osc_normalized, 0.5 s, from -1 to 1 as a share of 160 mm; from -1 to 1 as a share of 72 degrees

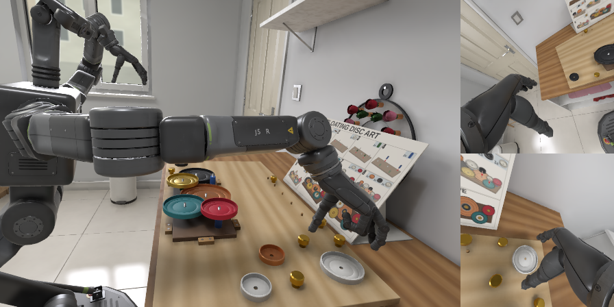R 579 -609 94, -1 1 -100, 70 -71 -1, 96, tips 16 -11 123, 23 104 125, 6 104 125, -10 40 66, -22 39 59. L 281 248 348, 0 0 -100, -100 0 0, 96, tips 15 12 123, 21 -106 124, 4 -106 125, -13 -107 122, -28 -104 102. Base. Camera 158 -883 372, 46 84 -27, 89 -46 7

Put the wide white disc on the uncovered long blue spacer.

[0.035, -0.046, -0.176, 0.001, 0.001, -0.008, -1.00, 0.000, 0.000, 0.000, 0.000, 0.000, 0.000, 0.000, 0.000, 0.000, 0.000, 0.000, 0.000, 0.000, 0.000, 0.000, 0.000, -0.002, 0.000, 0.000, 0.000, 0.000, -1.00, 0.000, 0.000, 0.000, 0.000, 0.000, 0.000, 0.000, 0.000, 0.000, 0.000, 0.000, 0.000, 0.000, 0.000, 0.000, 0.000, 0.000, 0.000]
